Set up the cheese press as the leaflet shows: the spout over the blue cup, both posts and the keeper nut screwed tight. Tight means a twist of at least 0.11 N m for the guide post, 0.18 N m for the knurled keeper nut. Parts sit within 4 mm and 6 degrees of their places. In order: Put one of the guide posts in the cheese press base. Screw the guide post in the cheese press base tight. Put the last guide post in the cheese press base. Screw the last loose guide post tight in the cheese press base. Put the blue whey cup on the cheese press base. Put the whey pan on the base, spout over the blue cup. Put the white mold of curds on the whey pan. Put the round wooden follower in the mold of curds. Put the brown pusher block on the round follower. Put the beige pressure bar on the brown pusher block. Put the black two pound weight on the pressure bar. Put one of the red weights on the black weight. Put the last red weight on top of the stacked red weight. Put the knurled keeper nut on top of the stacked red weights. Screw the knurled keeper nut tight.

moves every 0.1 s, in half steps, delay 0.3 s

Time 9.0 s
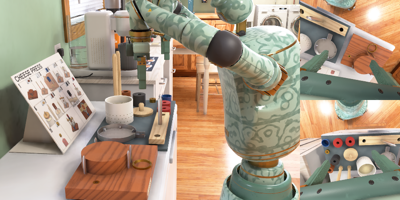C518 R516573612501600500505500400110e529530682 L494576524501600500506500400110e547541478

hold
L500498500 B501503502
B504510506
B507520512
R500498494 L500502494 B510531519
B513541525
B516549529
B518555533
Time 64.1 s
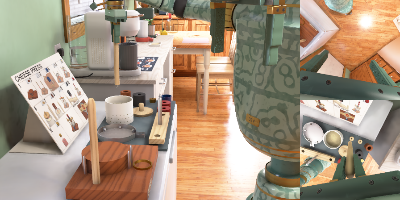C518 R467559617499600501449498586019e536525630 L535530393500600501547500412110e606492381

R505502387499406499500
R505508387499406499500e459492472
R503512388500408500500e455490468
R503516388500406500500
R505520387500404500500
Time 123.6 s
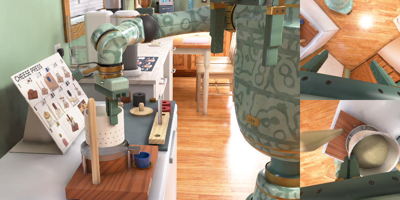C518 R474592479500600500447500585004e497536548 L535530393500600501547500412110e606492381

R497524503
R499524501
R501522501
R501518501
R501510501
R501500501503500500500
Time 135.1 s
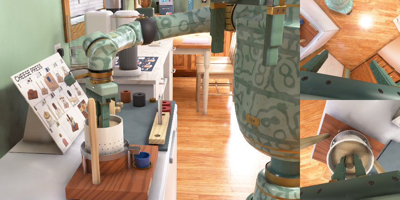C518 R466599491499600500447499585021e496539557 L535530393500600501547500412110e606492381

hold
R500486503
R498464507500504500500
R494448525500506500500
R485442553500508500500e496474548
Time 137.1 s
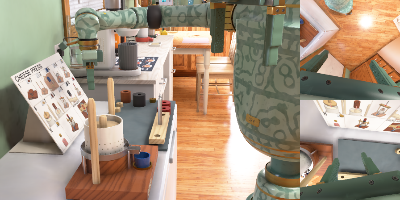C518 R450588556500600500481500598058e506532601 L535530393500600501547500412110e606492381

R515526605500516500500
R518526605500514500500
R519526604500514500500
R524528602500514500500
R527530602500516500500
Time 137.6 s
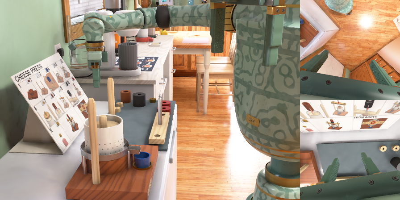C518 R452594584500600500495500600058e517533615 L535530393500600501547500412110e606492381

R528530601500516500500
R528530601500514500500
R529530600500514500500
R531532598500514500500
R534532598500514500500
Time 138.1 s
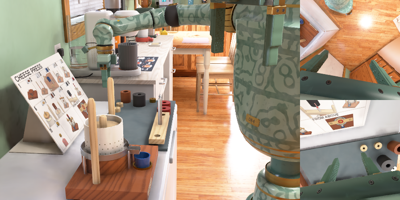C518 R458602612501600500509500600058e528532624 L535530393500600501547500412110e606492381

R535532597501514501500
R535532594501514501500
R535532588500514500500
R530526577500512500500
R523520556500508500500
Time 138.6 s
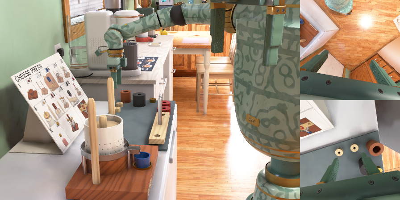C518 R467610638501600500522500598058e534532628 L535530393500600501547500412110e606492381

R514512534
R505504514503502500500
hold
hold
hold
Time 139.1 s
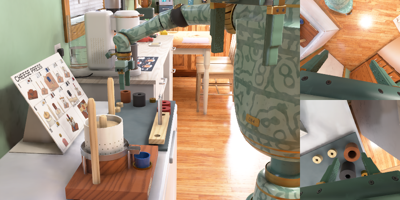C518 R473616655500600499530501595058e534534629 L535530393500600501547500412110e606492381

R501514501500500500508
R501530501
R501544501
R501548501
R500542500
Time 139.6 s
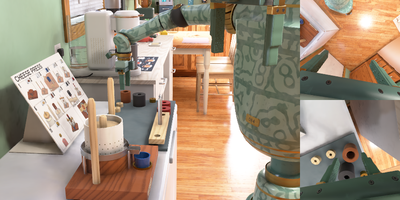C518 R474617656500600501531499595066e534534628 L535530393500600501547500412110e606492381

R500528500
R500514500
hold
hold
hold
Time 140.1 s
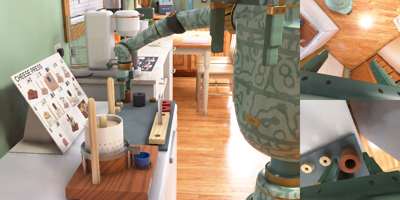C518 R474628656501600501531499595066e530540625 L535530393500600501547500412110e606492381

R501498501500500500460
R501498501500500500460
R500500500500500500460
R501500499500500500490
R500486497500500500490
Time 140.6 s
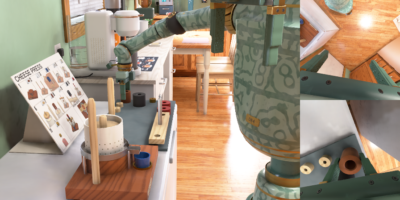C518 R474629656501600501531499595047e530540625 L535530393500600501547500412110e606492381

R499464493500498500490
R492446472
R485436445500498500500
R479440420500496500500
R473452406500492500500
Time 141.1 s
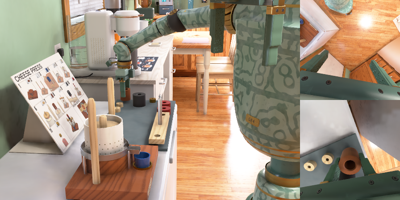C518 R473624655501600501530499595047e531538626 L535530393500600501547500412110e606492381

R472462399499492499500
R471470395499492499500
R471472395500494500500
R471472395500494500500
R472472393499494499500
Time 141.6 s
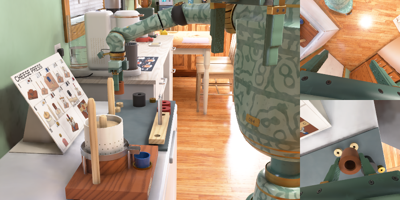C518 R467611632500600501525499597047e535532629 L535530393500600501547500412110e606492381

R472474396499494499500
R472474396500494500500e458502468
R471474395500494500500
R472472393499494501500
R474474395499494501500
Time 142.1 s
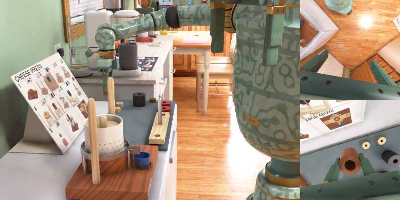C518 R459605604501600501520499598047e527534624 L535530393500600501547500412110e606492381

R475472396500494500500
R478472394500494500500
R479474392500494500500
R482474392500492500500
R485472392500492500500
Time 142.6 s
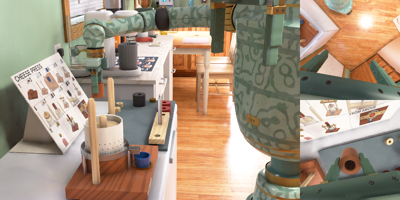C518 R451598576500600501514499599047e515535612 L535530393500600501547500412110e606492381

R489472394499492501500
R493472392499494501500
R496472392499494501500
R505474393500494500500
R512474391
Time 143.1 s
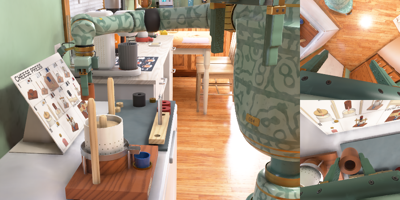C518 R447591548500600501508499600047e503534595 L535530393500600501547500412110e606492381

R523474394500496500500
R536474399500494500500
R548476403500494500500
R555476408497494500500
R558480410499494499500
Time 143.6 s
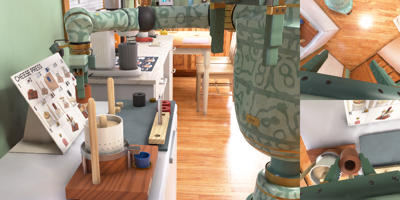C518 R449584519500600501503499600047e497531575 L535530393500600501547500412110e606492381

R559486415500494500500
R549498430500494500500
R533514454
R516518479
R504512493
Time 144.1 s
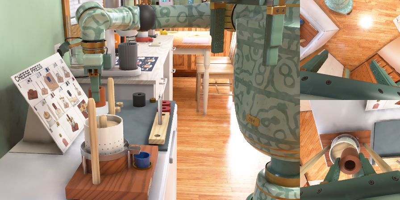C518 R464580495500600501497499600047e495529561 L535530393500600501547500412110e606492381

R501502499
hold
hold
hold
hold
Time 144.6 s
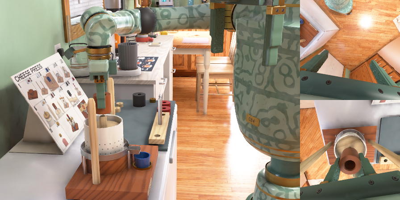C518 R467583491500600501497499600047e495531556 L535530393500600501547500412110e606492381

R500498503
hold
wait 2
R500512500
R500524500
R500538500
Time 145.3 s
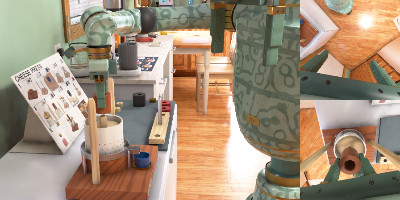C518 R467582491500600501497499600047e495531557 L535530393500600501547500412110e606492381

R500544500
R501542501
R501532501
R501518501
hold
